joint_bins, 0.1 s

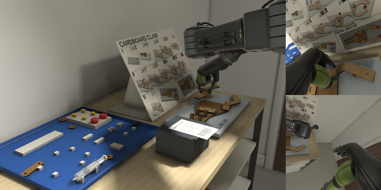R joints 115 46 -75 128 -93 100 -99, 380 -140 362, 0 0 -100, 100 0 0, 96, tips 15 -12 123, 21 106 124, 4 106 125, -13 107 122, -28 104 102. L joints 75 10 -89 70 44 -105 125, 572 105 63, 5 1 -100, -40 -91 -3, 7, tips 16 -32 124, 16 -64 125, 7 -45 63, -10 -43 56, -22 -42 51. Torso joints 417. Base. Camera -465 675 450, 90 -28 -33, -29 -96 0

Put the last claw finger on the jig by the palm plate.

128 128 128 128 128 128 128 255 128 128 128 128 128 128 128 128 128 128 128 128 128 128 128 127 128 128 127 127 129 128 0 128 128 128 128 128 128 128 128 128 128 128 128 128 128 128 128 128 128 128
